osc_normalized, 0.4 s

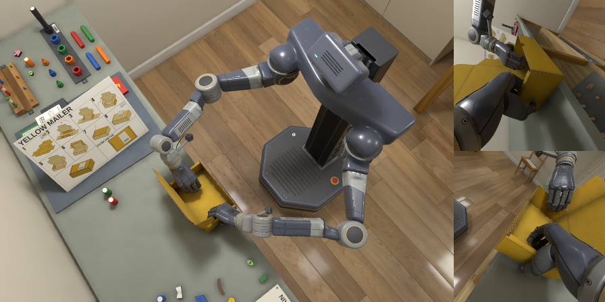R 613 -118 896, 0 2 -100, -5 100 2, 52, tips 15 12 125, 21 80 125, 4 78 125, -13 75 122, -27 77 109. L 623 84 920, 55 -10 -83, 0 99 -12, 11, tips 15 -36 122, 20 -61 124, 4 -61 124, -13 -63 120, -28 -65 109. Base. Camera 680 344 2372, -16 -30 -94, -80 59 -5

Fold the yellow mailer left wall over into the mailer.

[0.000, 0.000, 0.000, 0.000, 0.000, 0.000, 0.22, -0.005, -0.006, -0.001, 0.000, 0.000, 0.000, 0.000, 0.000, 0.000, 0.000, 0.000, 0.000, 0.000, 0.000, 0.000, 0.069, 0.005, 0.003, 0.035, -0.362, 0.001, 0.69, -0.002, 0.034, 0.014, 0.005, -0.011, 0.003, 0.000, -0.012, 0.009, 0.000, 0.014, 0.009, 0.001, 0.015, 0.000, 0.000, 0.000, 0.000]
